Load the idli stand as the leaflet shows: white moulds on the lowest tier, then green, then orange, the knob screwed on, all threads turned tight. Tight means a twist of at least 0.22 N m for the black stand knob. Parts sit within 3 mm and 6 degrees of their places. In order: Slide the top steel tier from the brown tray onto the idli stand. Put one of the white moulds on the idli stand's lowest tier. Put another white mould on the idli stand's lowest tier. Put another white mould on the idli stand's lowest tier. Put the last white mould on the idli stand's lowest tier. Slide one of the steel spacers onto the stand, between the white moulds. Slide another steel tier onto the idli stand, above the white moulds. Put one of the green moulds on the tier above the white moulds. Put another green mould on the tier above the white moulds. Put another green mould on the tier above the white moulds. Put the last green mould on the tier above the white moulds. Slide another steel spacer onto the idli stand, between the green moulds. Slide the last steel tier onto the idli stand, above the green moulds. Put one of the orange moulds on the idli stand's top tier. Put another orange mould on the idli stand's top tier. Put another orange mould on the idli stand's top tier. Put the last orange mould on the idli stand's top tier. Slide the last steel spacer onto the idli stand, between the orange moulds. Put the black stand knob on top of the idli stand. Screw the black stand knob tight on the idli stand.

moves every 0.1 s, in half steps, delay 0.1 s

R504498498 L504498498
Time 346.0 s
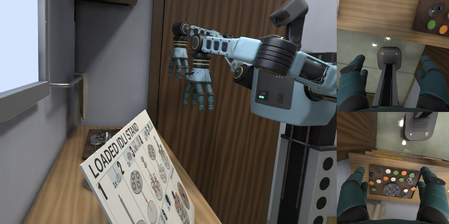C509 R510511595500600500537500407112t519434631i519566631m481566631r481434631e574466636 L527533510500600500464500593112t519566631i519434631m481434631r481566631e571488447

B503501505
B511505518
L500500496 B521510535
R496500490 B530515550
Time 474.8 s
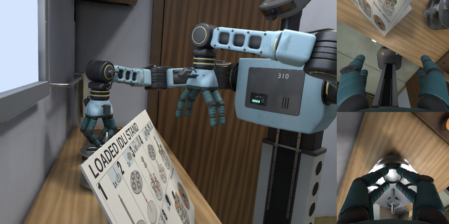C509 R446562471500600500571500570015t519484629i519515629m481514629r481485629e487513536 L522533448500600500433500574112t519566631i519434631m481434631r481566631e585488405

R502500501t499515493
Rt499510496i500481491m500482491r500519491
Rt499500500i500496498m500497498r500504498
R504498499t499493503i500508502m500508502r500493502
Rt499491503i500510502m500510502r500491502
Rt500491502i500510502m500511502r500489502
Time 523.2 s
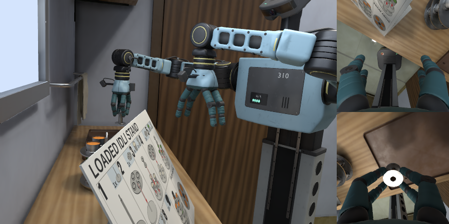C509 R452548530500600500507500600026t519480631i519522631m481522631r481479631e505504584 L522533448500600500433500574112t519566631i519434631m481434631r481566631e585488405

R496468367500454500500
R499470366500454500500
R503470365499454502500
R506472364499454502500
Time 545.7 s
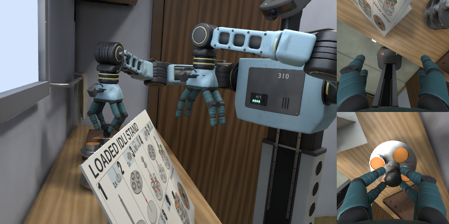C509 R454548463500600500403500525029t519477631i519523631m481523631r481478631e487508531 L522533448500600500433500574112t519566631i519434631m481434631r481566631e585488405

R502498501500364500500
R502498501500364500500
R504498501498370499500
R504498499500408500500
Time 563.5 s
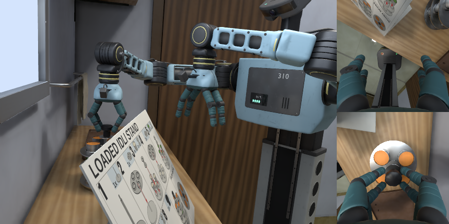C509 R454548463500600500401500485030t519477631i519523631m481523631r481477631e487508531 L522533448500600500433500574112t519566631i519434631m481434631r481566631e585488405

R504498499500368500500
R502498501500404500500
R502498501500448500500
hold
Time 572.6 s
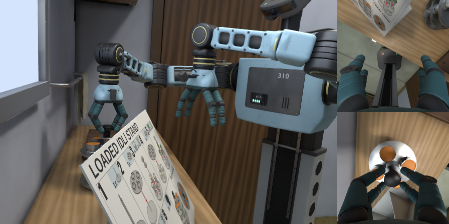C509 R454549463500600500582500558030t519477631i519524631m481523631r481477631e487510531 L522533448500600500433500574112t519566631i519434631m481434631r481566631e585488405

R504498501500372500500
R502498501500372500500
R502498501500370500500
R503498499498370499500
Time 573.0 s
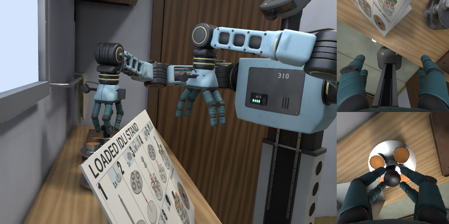C509 R454549463500600500517500598030t519477631i519524631m481523631r481477631e487509531 L522533448500600500433500574112t519566631i519434631m481434631r481566631e585488405

R504498499498372499500
R504498501498372499500
R504498501499372502500
R502498501499370502500
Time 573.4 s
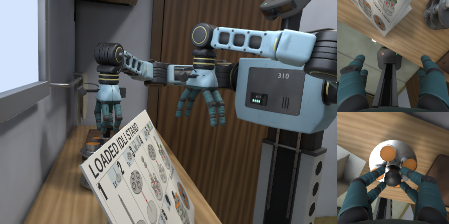C509 R454549463500600500435500576030t519477631i519524631m481523631r481477631e487509531 L522533448500600500433500574112t519566631i519434631m481434631r481566631e585488405

R503498499499372502500
R504498499500372500500
R504498499500372500500
R504498501500370500500
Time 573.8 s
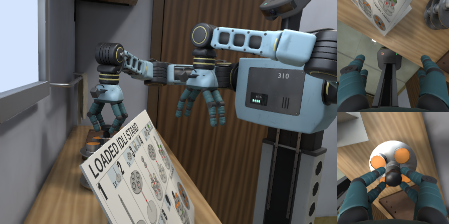C509 R454549463500600500402500517030t519477631i519524631m481523631r481477631e487508532 L522533448500600500433500574112t519566631i519434631m481434631r481566631e585488405

R502498501500370500500
R502498501500388500500
R503498499500428500500
hold
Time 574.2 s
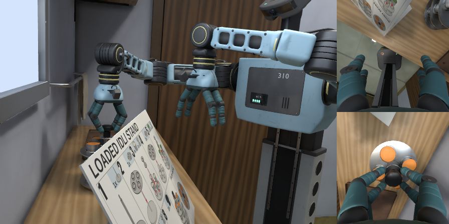C509 R454549463500600500418500443030t519477631i519524631m481523631r481477631e487507532 L522533448500600500433500574112t519566631i519434631m481434631r481566631e585488405

R504498499
hold
hold
hold
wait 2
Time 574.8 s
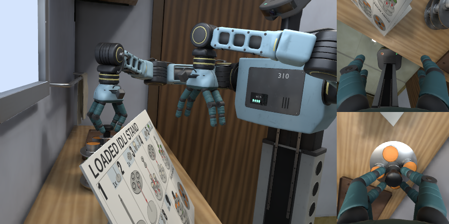C509 R454549463500600500420500441030t519477631i519524631m481523631r481477631e487507532 L522533448500600500433500574112t519566631i519434631m481434631r481566631e585488405

R503500499
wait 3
R504498501t500504500i500497500m500497500r500504500
Rt500505500i500490500m500490500r500505500
Rt500505500i500490500r500505500
Rt500505500i500495500m500495500r500505500
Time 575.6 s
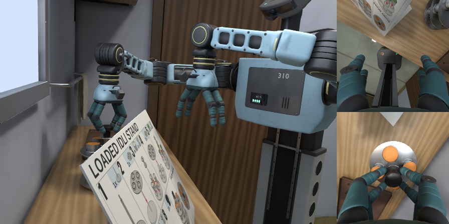C509 R454549463500600500420500441021t519481631i519518631m481518631r481481631e487508532 L522533448500600500433500574112t519566631i519434631m481434631r481566631e585488405

Rt500505500i500501500m500501500r500505500
Rt500503499i500493498m500494498r500506498
Rt500508496i500484494m500484494r500513494
Rt500512494i500476489m500476489r500520490
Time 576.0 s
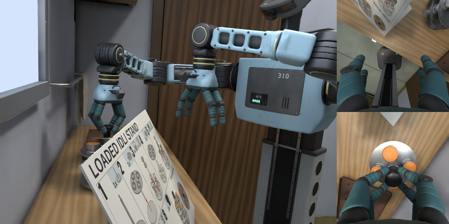C509 R454549463500600500420500441016t519485631i519517631m481517631r481484631e487507532 L522533448500600500433500574112t519566631i519434631m481434631r481566631e585488405

Rt499510495i500478490m500479490r500518492
R504500501t499510495i500479490m500480490r500518491
R506504502500502500500i500479490m500480490r500519491
R506504502500536500500t499511495i500478489m500478489r500520490
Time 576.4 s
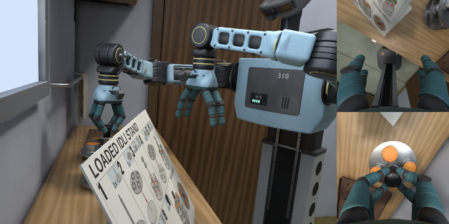C509 R454549463500600500420500441011t519487629i519514630m481514630r481486630e487508532 L522533448500600500433500574112t519566631i519434631m481434631r481566631e585488405

R504504501500582500500t499512495i500476488m500477488r500522489
R504504501501618498500t500513495i500475487m500476488
R504504501501634498500m500476487
R504504501500638500500r500522489
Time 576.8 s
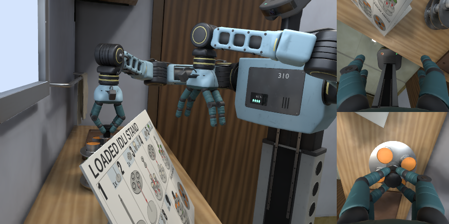C509 R454549463500600500401500485010t519488629i519514630m481513630r481487630e487508532 L522533448500600500433500574112t519566631i519434631m481434631r481566631e585488405

R504504501500638500500t499512495m500477488
R506504502502638501500
R506502502501638498500i500477488m500478489r500521489
R506502502500638500500
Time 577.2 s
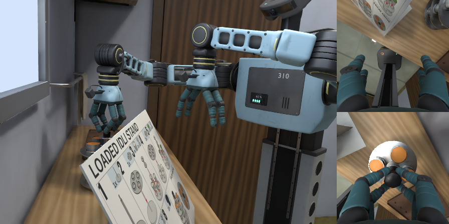C509 R454549463500600500422500563010t520488629i519514630m481513630r481487630e487509531 L522533448500600500433500574112t519566631i519434631m481434631r481566631e585488405

R504502501500638500500
R504502501502638501500
R504502501503638499500
R504502501501638498500
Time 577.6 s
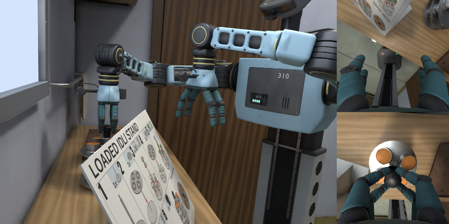C509 R454549463500600500494500600010t520487629i519513630m481513630r481487630e487510531 L522533448500600500433500574112t519566631i519434631m481434631r481566631e585488405

R504502501500638500500
R504502501500638500500
R504502501500638500500
R504502501500638500500
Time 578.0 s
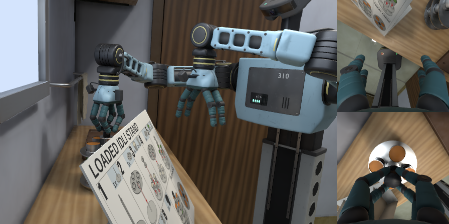C509 R454549463500600500562501579010t519487629i519513630m481513630r481487630e487511531 L522533448500600500433500574112t519566631i519434631m481434631r481566631e585488405

R504502501501638498500
R504502501501638498500
R504502501501640498500
R504502501502640501500
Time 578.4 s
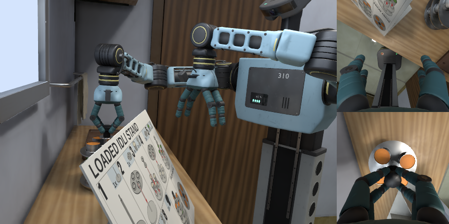C509 R454549463500600499600500508010t519487629i519513630m481513630r481487630e487512531 L522533448500600500433500574112t519566631i519434631m481434631r481566631e585488405

R504502501500636500500
R504502501500602500500i500476488m500477488r500522489
R504502501500558500500
Rt499515493i500476487m500476487r500523488
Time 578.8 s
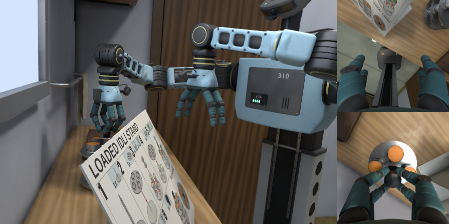C509 R454549463499600500577500436010t519486630i519512630m481513630r481487630e487513530 L522533448500600500433500574112t519566631i519434631m481434631r481566631e585488405

hold
Ri500478488m500477488r500522489
Rt499514494
Rt499509496i500484492m500483492r500516492
Rt499498499i500500498m500499498r500501498
Rt499488501i500514501m500513501r500487501
Rt499486502i500517502m500515502r500484502
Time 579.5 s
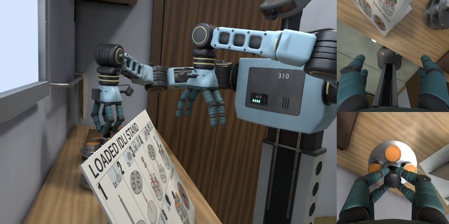C509 R454549463499600500572500430010t519485629i519512629m481513630r481487629e487513530 L522533448500600500433500574112t519566631i519434631m481434631r481566631e585488405

Rt500486502i500517502m500516502r500484502
R504498501t500494501i500509501m500508501r500492501
Rt500499500i500502500m500503500r500498500
hold
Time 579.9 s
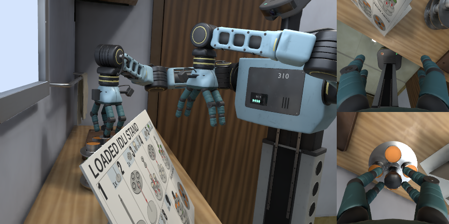C509 R454550463500600500571500429042t518471631i519529631m481529631r481471631e487513530 L522533448500600500433500574112t519566631i519434631m481434631r481566631e585488405

R504478501m500499500
R504454501t500501500
R513430507e497462497
R523420512e496448511
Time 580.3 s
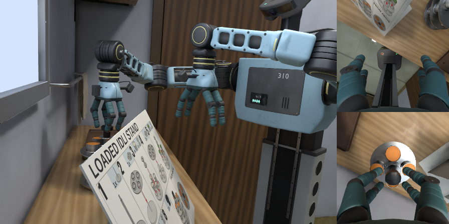C509 R454545463500600500571500429041t518472631i519528631m481528631r481471631e487512530 L522533448500600500433500574112t519566631i519434631m481434631r481566631e585488405

R544426531e497442539 Le500500500
R564442546e499448563
R569462552e501460568
R562474545e505474559
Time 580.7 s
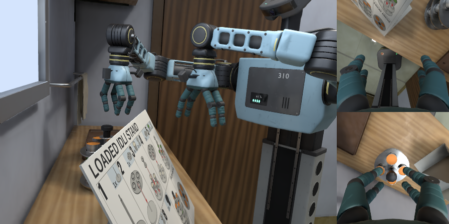C509 R463533470498600500571501429040t518472631i519528631m481528631r481471631e487501540 L522533448500600500433500574112t519566631i519434631m481434631r481566631e585488405

R542484530
R522494514501500496500
hold
hold
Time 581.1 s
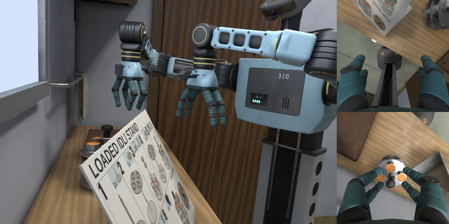C509 R468531474499600500570500429040t518472631i519528631m481528631r481471631e487499544 L522533448500600500433500574112t519566631i519434631m481434631r481566631e585488405

hold
hold
hold
R504498499
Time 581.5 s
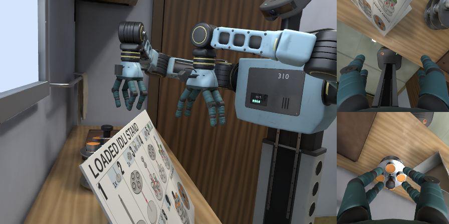C509 R468531474500600500571500429040t518472631i519528631m481528631r481471631e487499544 L522533448500600500433500574112t519566631i519434631m481434631r481566631e585488405

hold
hold
hold
hold
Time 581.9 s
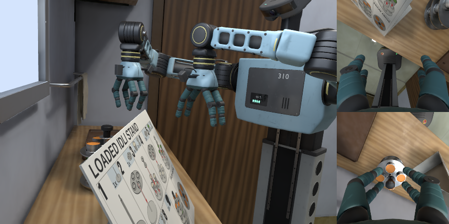C509 R468531474500600500571500429040t518472631i519528631m481528631r481471631e487499544 L522533448500600500433500574112t519566631i519434631m481434631r481566631e585488405

done
